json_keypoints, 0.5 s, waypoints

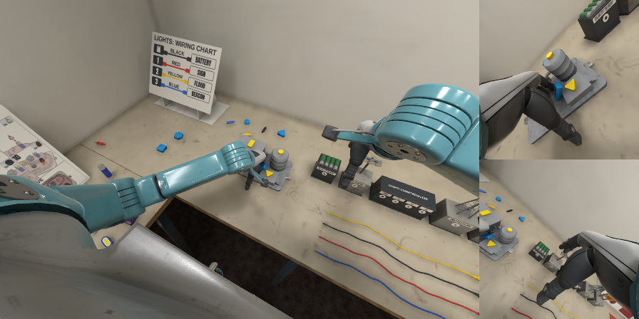R 463 -47 262, 0 0 -100, 100 0 0, 96, tips 15 -12 123, 21 106 124, 4 106 125. L 490 180 24, 1 0 -100, -100 0 -1, 69, tips 15 12 123, 16 -100 125, 6 -43 75. Base. Head 29 52. Camera 112 36 610, 55 30 -78, 48 -88 0
{"right": {"points": [463.2, -46.8, 382.4, 405.2, -46.7, 262.4, 521.2, -46.8, 262.4], "thumb": [15.0, -11.9, 123.1], "index": [21.2, 105.6, 124.3], "middle": [4.0, 106.2, 125.3]}, "left": {"points": [488.9, 180.5, 144.5, 445.3, 180.1, 24.2, 534.3, 180.3, 24.8], "thumb": [14.9, 12.4, 122.9], "index": [16.0, -100.2, 124.8], "middle": [6.4, -43.1, 74.8]}, "base": [0.0, 0.0, 0.000], "head": [0.500, 0.899]}

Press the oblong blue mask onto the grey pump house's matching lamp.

{"right": {"points": [462.8, -46.7, 382.6, 404.8, -46.7, 262.6, 520.8, -46.7, 262.6]}, "left": {"points": [490.1, 181.7, 140.9, 448.0, 181.7, 21.0, 531.7, 181.8, 20.8], "thumb": [14.9, 12.5, 123.1], "index": [16.0, -90.2, 126.8], "middle": [6.4, -43.0, 74.6]}, "base": [0.1, -0.1, 0.000]}
